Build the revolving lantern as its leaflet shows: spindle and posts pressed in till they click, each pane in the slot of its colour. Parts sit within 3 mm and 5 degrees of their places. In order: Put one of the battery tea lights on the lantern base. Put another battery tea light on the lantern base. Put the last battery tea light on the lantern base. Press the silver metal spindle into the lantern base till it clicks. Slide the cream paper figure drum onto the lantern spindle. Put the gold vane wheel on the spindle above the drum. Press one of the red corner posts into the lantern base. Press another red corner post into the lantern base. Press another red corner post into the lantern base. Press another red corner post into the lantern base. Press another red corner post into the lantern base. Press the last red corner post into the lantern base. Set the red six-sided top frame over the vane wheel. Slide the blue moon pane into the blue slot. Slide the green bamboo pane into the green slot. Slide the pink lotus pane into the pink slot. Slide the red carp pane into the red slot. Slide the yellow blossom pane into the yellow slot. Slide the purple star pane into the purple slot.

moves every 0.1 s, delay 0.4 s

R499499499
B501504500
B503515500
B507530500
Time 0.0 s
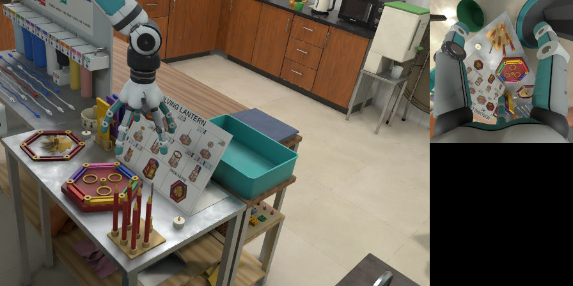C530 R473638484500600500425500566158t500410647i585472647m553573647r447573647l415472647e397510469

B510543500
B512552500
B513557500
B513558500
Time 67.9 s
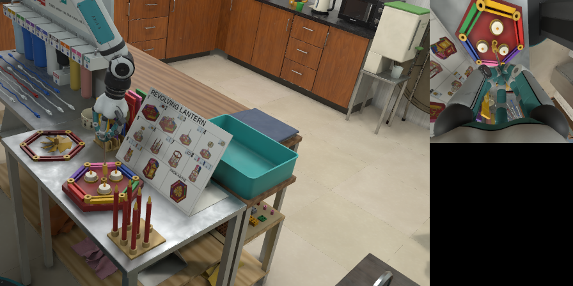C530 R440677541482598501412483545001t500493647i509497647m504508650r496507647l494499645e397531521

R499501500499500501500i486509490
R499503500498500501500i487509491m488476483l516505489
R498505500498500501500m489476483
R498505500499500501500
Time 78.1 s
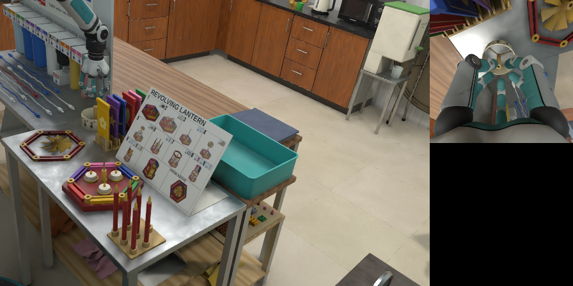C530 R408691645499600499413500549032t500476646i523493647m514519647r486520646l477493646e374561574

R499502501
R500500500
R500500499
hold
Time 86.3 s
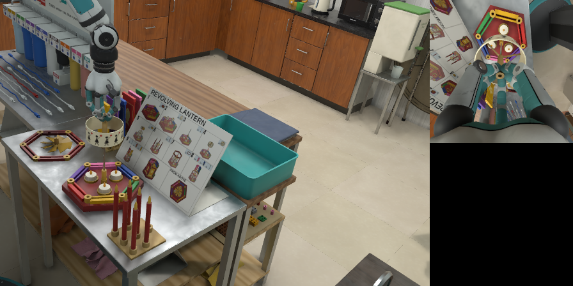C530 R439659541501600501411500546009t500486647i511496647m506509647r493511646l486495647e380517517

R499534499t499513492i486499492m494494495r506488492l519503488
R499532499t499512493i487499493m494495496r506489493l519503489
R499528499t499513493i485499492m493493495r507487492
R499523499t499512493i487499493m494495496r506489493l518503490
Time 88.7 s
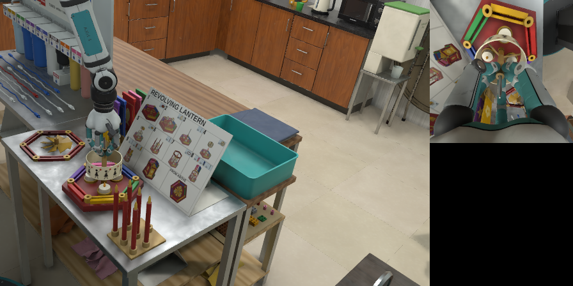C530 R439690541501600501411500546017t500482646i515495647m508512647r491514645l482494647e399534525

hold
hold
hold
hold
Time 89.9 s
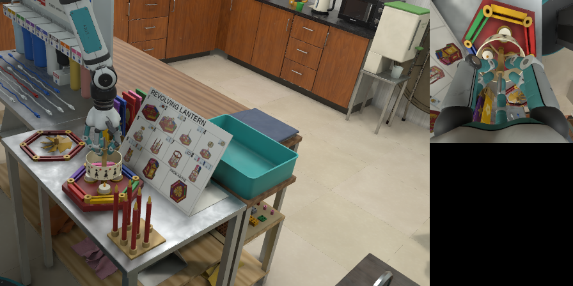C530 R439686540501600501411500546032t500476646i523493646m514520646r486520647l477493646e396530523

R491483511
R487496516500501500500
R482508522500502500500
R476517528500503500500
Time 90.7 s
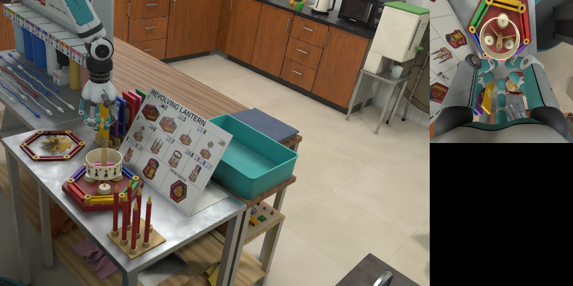C530 R432671551501600500412501548032t500476646i523493646m514520646r486520647l477492646e385522527

R463524533501503500500
R463525532501503500500
R463526531
R463526531500502501500
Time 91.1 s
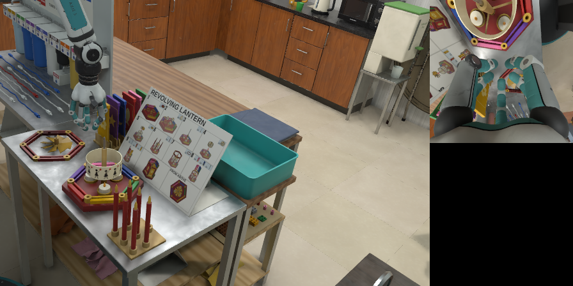C530 R420680564500600500414500552032t500476646i523493646m514520646r486520647l477493646e384526536

R464525531
R465524529501501500500
R468523526501501500500
R472520523
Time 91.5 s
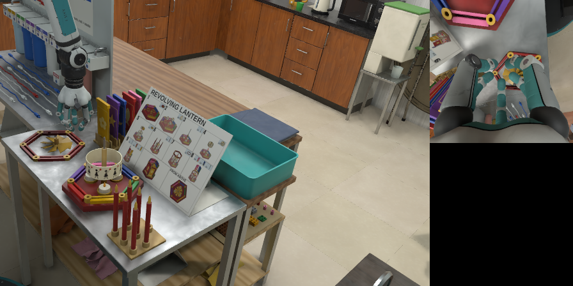C530 R403693580501600500417501555032t500476646i523493646m514520646r486520647l477493646e379536554

R477517519
R482513514
R487510510501501501500
R492506505
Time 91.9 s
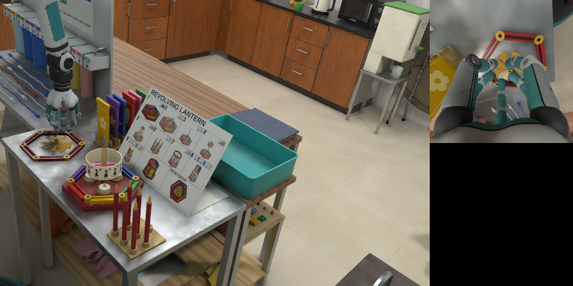C530 R391702592501600500418501557032t500476646i523493646m514520646r486520647l477493646e374543564

R496503502
R498501500
hold
R500500499
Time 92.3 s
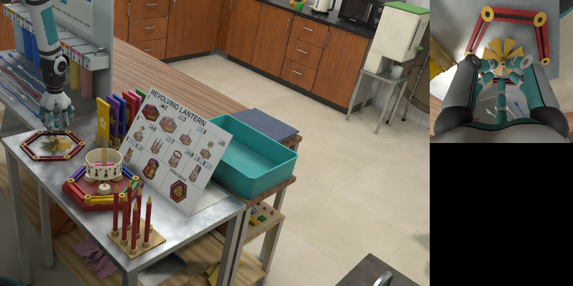C530 R382709600500600500418500558032t500476646i523493646m514520646r486520647l477493646e369550571

hold
hold
hold
hold
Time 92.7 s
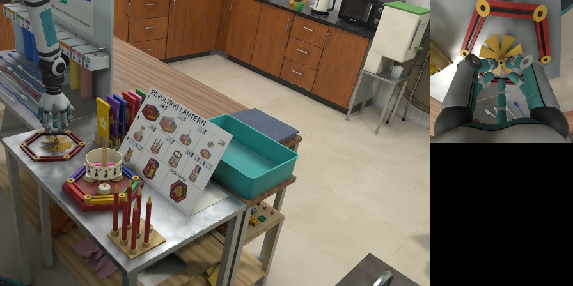C530 R382710600500600500418500558032t500476646i523493646m514520646r486520647l477493646e369550571

hold
R501499498
hold
R501499499
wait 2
R500502498
R500507498500500499500
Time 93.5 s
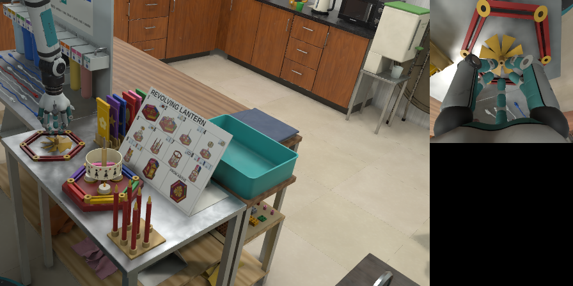C530 R382710600500600500418500558032t500476646i523493646m514520646r486520647l477493646e369551571

R500514498
R500519498
R500518499500500500500
R500515498t500501500i499500500m500499500r501498500l501501500
R500510499t500504500i496501500m498496500r503496500l504502500
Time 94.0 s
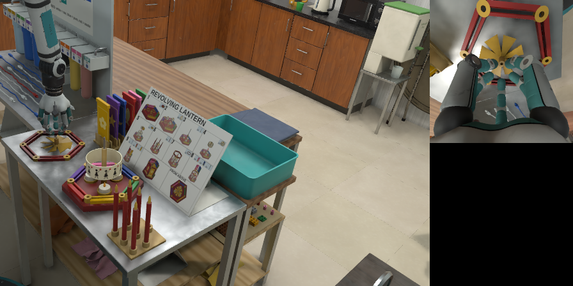C530 R382713600501600500418500558032t500476646i523493646m514520646r486520647l477493646e369553573

R500506499r503496500
Rt500504500i496501500m497496500r503496500l505501500
Rt500504500i496502500m497496500r503495500l505501500
Rt500504500i496502500m497496500r503495500l505501500
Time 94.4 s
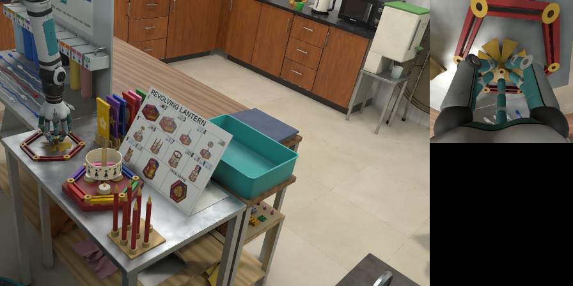C530 R382720600500600500418501557031t500477646i523493646m514519646r486519647l478493646e371559575

Rt500504501i495502500m497496500r503495500l505502500
Rt500504501i495501500m497496500r504495500l505502500
Rt500505500i495501500m497496500r504495500l505502500
Rt500502499i498500499m499498499r502498499l502501499
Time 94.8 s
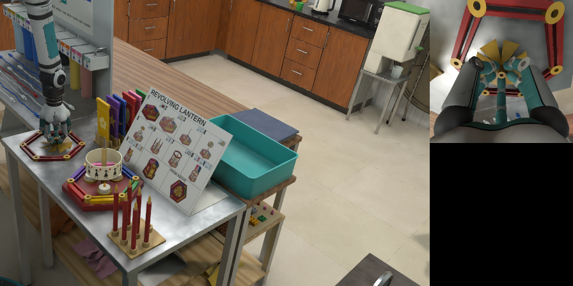C530 R382721600501600500418500558019t500482646i518494647m511514647r490514647l483495647e371560576

R500495498t500506496i492503495m495493495r505492494l508503495
R501491498t500511493i485505490m490487490r509487489l515505490
R503486497t500514492i482506488m488484488r512484487l518506488
R505483494t500513493r511485488
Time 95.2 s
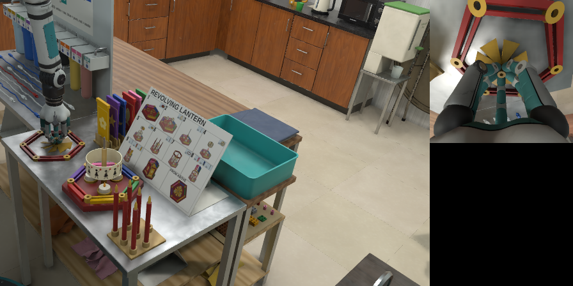C530 R382721600501600500418500558012t500485648i515495647m509512648r492510648l487496648e371560575

R511478489500501500500
R518474483
R524468477m490485488
R527465473
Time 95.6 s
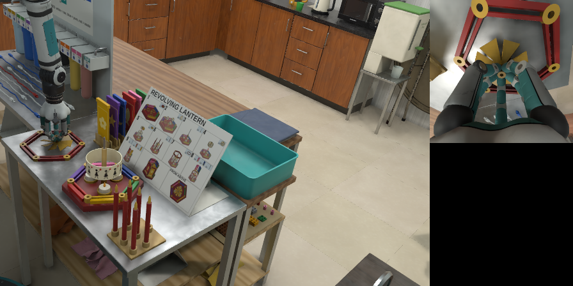C530 R382718600501600500418500558009t500486646i514496646m508511647r493509647l488496646e370557574

R529463471499501500500
R529463470
R528463469500501500500
R527463469500501500500
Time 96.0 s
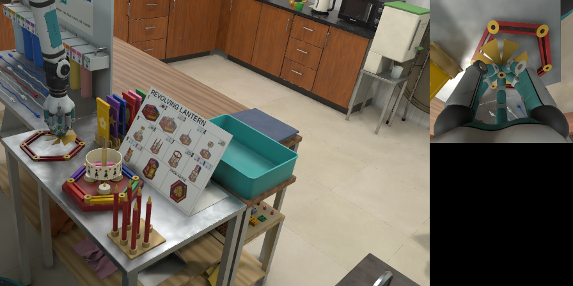C530 R390705592501600500419500558009t500486646i513496646m507511646r493509647l488496646e375544563

R527461470499502500500
R527460471
R529462472
R532465472500501499500
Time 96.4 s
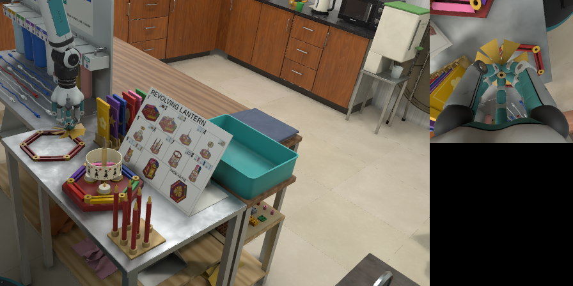C530 R402690579500600500420500559009t500486646i513496646m507511646r493509646l488496646e378530548

R535471469
R536477466499501500500
R536483466499501500500i483505489m491485489
R533489468
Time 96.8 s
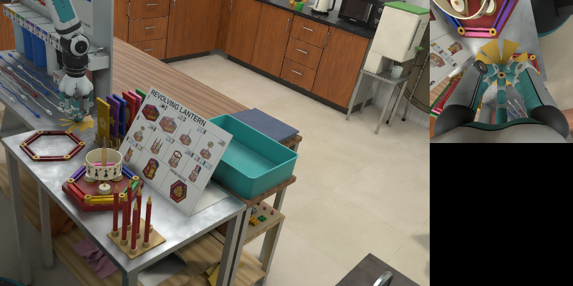C530 R414673566500600500421500561009t500486646i513496646m507511646r493509646l488496646e377520533

R529493471500501499500
R524495475
R519496480
R514499485499501500500
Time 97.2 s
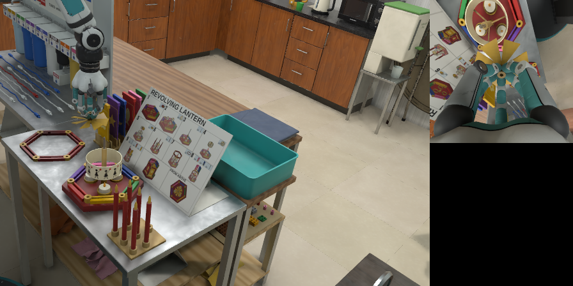C530 R429665552501600500422500562009t500486647i513496646m508510646r493509646l488496646e379518523

R508506491
R503511496
R500510498500500499500
R499506499
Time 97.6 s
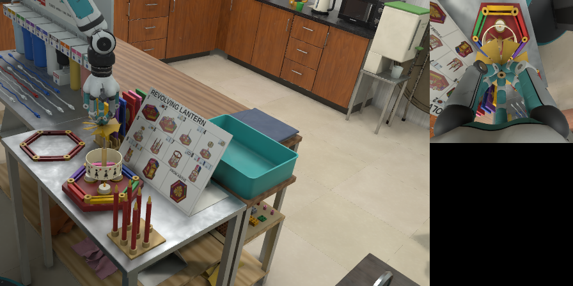C530 R438663542501600500422501563009t500486647i513496646m508510646r493509646l488496646e382518519

R498503499
R499501499
hold
hold
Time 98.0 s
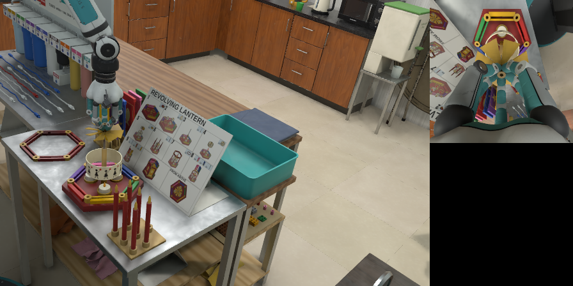C530 R440667541501600499423501563009t500486647i513496646m508510646r493509646l488496646e385520519

hold
hold
hold
R498500500
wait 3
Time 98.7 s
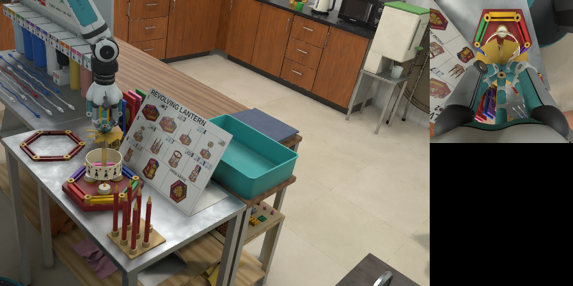C530 R440668541501600499423501563009t500486647i513496646m508510646r493509646l488496646e386521520

R500501500t500513492i482505489m492485490r510485489l517505489
R500504501
R499507501
R499509500
R499514499
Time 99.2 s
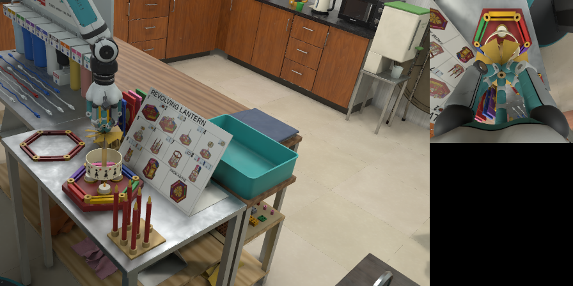C530 R439668541501600499423501563009t500486647i513496646m508510646r493509646l488496646e386521520

R499518499
R500519500
R500516500
R499512499
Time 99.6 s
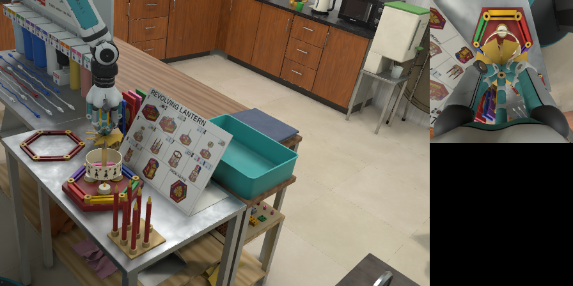C530 R439672541501600499423501563009t500486646i513496646m508510646r493509646l488496646e389523521

R499507499
R499503500
hold
hold
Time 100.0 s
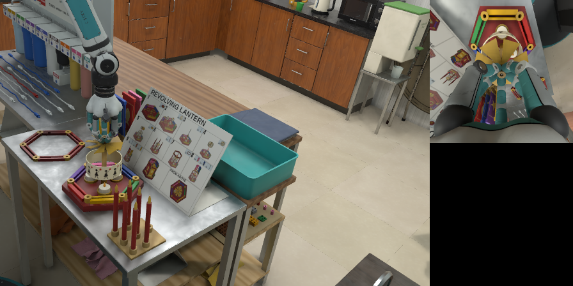C530 R439679541501600499423501563009t500486646i514496646m508510646r494509646l489496646e393528523

Rt500507496i491503495m495492495r505493495l509503495
Rt500501500i499500500m499500500r500499500l501500500
Rt500499500i501500500m500501500r500501500l499500500
Rr499501500
Rt500500499i500500499m501500499l499500499
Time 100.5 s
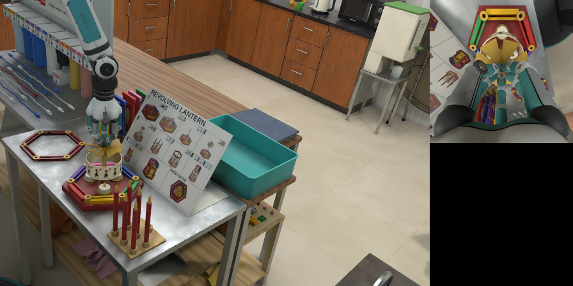C530 R439680542501600499423501563011t500485647i515495647m509511647r493510647l488495647e394528523

Rt500499499i500500499m501501499
Rt500495500i504499500m503504500r497504500l495498500
Rt500491500i508497500m505507501r494508500l491497501
Ri508497500r494508500
Rt500497500i504498500
Ri501500500m501502500
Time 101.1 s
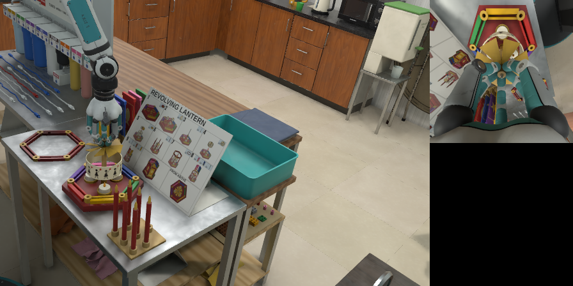C530 R439681542501600499423501563014t500483646i516495646m510512646r492510647l486495646e394528523

hold
hold
hold
hold
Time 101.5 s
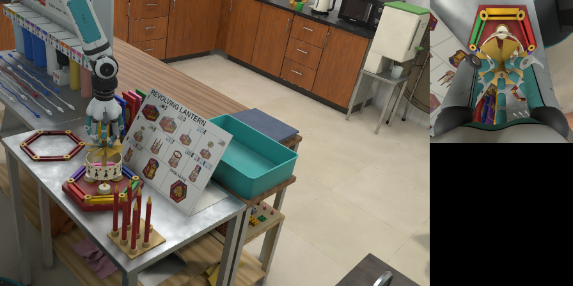C530 R439681542501600499423501563031t500476647i523492646m514519647r487519647l478492647e394528523

R500498499
R500496499
R499493499
R499487499t500504500i497501500m498497500r502497500l503502499
R499480499t500502499i498500499m498498499r501498499
R501477495500503500500t500506497i492502497m494493496r505493496l509503496
R504479489500506500500t500501500i498500500m499499500r501499500l501500500
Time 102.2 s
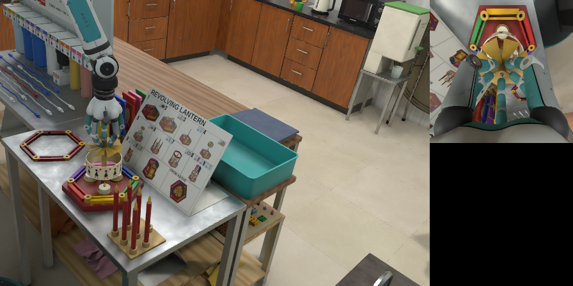C530 R439679542501600499423501563031t500476647i523493646m514519647r486519647l478492647e393527523

R508483479500509501500t500501500i498501499m498498499r502498499l503501499
R513487468501511501500t500505498i493502496m496494496r504494496l507502496
R517490457501513500500t500498501i502500501m501501501r499502501l498499501
R519494452500513500500t500502499i497501499m498498499r501498499l503501499
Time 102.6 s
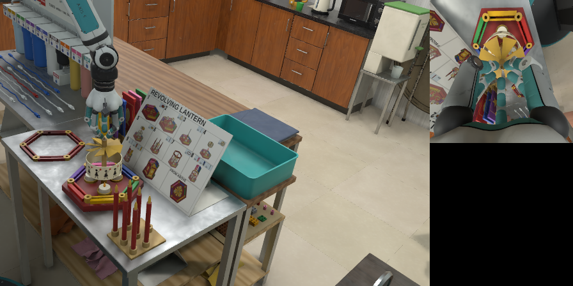C530 R440671539502600499425502567020t500481645i518494645m510515645r489514645l484495645e388522520

R519497450500513500500t500505498i493502497m496494497r504494497l507502497
R520501449500512500500t500498501i504499502m502503502r498503502l497499502
R519505450499512500500t500500501i500500501m500500501r500500501l500500501
R517509454499512500500t500496503i506498504m504506504r496506504l493498504
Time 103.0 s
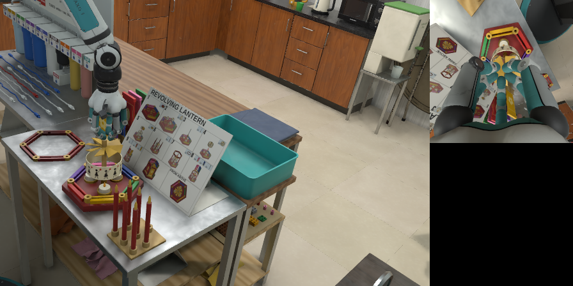C530 R446667523501600500439500579018t500481645i517495644m510513645r490514644l485495645e388521511

R515510460499511500500l495499502
R512511465500509500500
R510510472500507500500t500499500m501501500
R507509478499506500500
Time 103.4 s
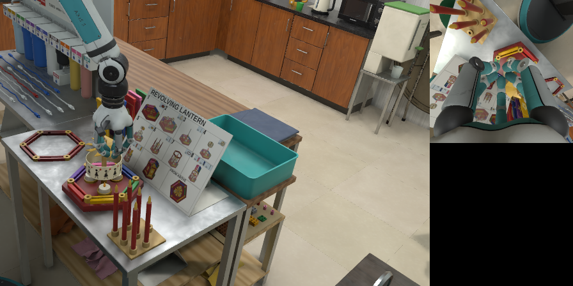C530 R454669502500600501454500589017t500482646i516495645m509513645r490513645l485495645e393524501

R505506485499505500500
R503504491
R501502496500502499500
R499500498
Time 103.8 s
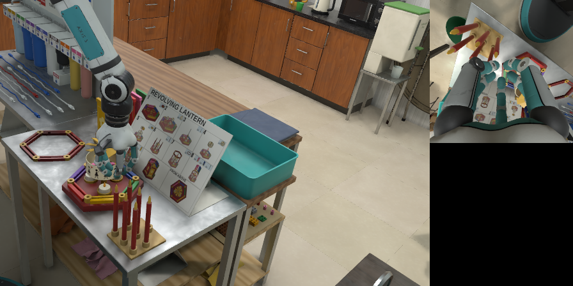C530 R458674489500600501464499593023t500480647i519494647m511516646r488516647l481494647e398529494

R499499499
R499499499
hold
hold
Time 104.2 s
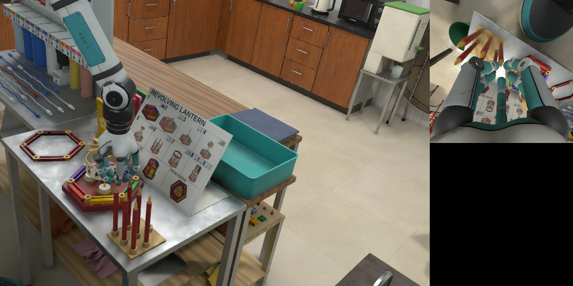C530 R459675487500600500468500595023t500480647i519494647m511516646r488516647l481494647e399530493

hold
hold
R498499500
R498499501
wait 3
R499503499
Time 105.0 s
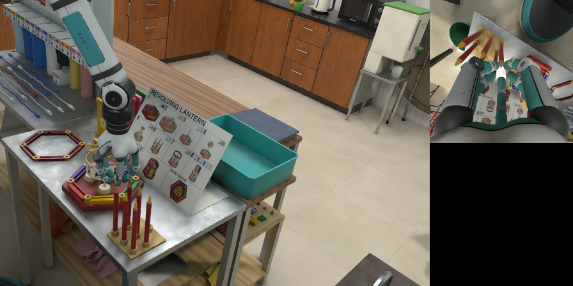C530 R459675486500600500468500595023t500480647i519494647m511516646r488516647l481494647e399530493

R499508499500500501500
R499515500
R500520501
R500520501
R499517500t500502500i498501500m499499500r501498500l502501500
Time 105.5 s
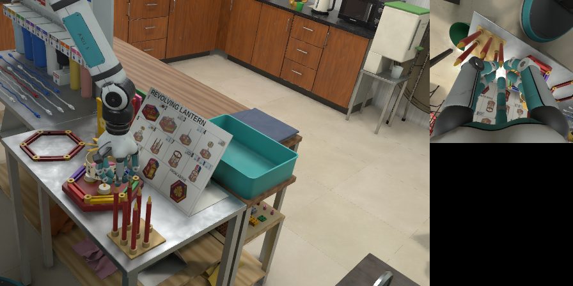C530 R459677486500600500468500595023t500480647i519494647m511516646r488516647l481494647e401531493

R498511500t500505500i495502500m497496500r503495500l505502500
R499506500t500505500i495502500
R499502500t500505500i494502500m497496500r504495500l506502500
Rt500505500i494502500m497496500r504495500l506501500
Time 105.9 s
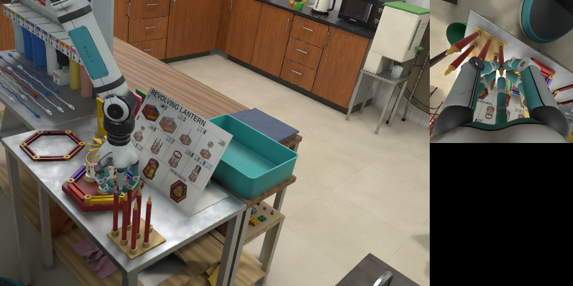C530 R460685487499600500468499595023t500481647i519494647m511516646r488516647l481494647e405537492

Rt500505500i494502500m497496500r504495500l506502500
Rt500503498i494502497m497496498r504495497l506502497
Rt500510494i485505490m492488491r509487490l515505490
Rt500516489i476507482m486481484r514480482l523507483
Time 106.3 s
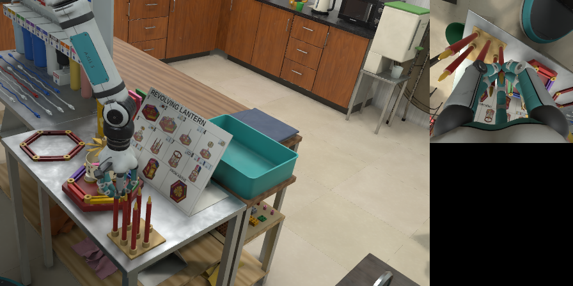C530 R460687487499600500468499595012t500486647i513496647m509512647r492511647l486496647e406538492

Rt500518488i474508480m485480482r516478480l525508481
R499494500
R498489500i475508481m486481483r515479482
R497486500
